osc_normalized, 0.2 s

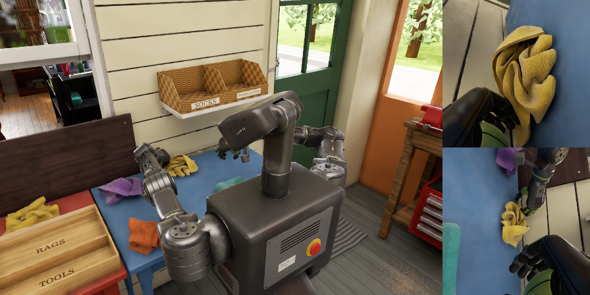R 509 -208 924, 40 -39 -83, 70 71 0, 30, tips 15 24 124, 21 69 126, 4 70 125, -13 70 122, -28 72 109. L 760 9 820, 55 7 -84, -26 96 -9, 32, tips 15 -23 124, 21 -70 126, 4 -71 126, -13 -70 121, -27 -73 109. Base. Camera -388 404 1536, 75 -48 -46, -55 -84 -2

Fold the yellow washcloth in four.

[0.000, 0.000, 0.000, 0.000, 0.000, 0.000, 0.38, 0.000, 0.000, 0.000, 0.000, 0.000, 0.000, 0.000, 0.000, 0.000, 0.000, 0.000, 0.000, 0.000, 0.000, 0.000, -0.002, -0.001, -0.009, 0.002, 0.002, -0.014, 0.34, 0.000, 0.000, 0.000, 0.000, 0.000, 0.000, 0.000, 0.000, 0.000, 0.000, 0.000, 0.000, 0.000, 0.000, 0.000, 0.000, 0.000, 0.000]
